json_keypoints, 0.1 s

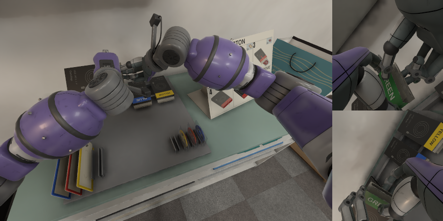R 590 -9 227, 30 92 -24, 53 -37 -76, 28, tips 15 25 124, 24 68 126, 6 68 125, -10 40 66. L 596 24 221, 63 18 -76, -78 9 -62, 80, tips 16 0 124, 24 -95 126, 6 -95 125, -10 -44 56. Base. Head -19 49. Camera 167 -25 488, 62 -21 -76, -32 -95 0
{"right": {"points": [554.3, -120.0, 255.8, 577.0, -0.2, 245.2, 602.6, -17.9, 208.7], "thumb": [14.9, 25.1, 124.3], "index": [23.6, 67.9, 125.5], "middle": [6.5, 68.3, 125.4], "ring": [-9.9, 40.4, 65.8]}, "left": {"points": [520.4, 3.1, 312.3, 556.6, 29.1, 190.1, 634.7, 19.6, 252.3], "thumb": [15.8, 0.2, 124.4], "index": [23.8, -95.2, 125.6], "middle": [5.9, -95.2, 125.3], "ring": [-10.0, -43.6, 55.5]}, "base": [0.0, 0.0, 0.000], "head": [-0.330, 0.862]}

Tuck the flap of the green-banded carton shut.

{"right": {"points": [556.2, -127.0, 252.8, 581.3, -9.0, 238.6, 601.8, -23.1, 209.3], "thumb": [14.9, 30.0, 124.3], "index": [23.6, 63.3, 125.5], "middle": [6.5, 63.4, 125.3], "ring": [-9.9, 40.4, 65.9]}, "left": {"points": [520.4, 3.1, 312.4, 562.4, 28.5, 194.8, 628.9, 20.3, 247.9], "thumb": [17.3, -30.1, 123.3], "index": [22.8, -77.4, 126.6], "middle": [5.7, -81.6, 124.4], "ring": [-10.0, -43.7, 55.4]}, "base": [-0.1, -0.1, 0.000]}
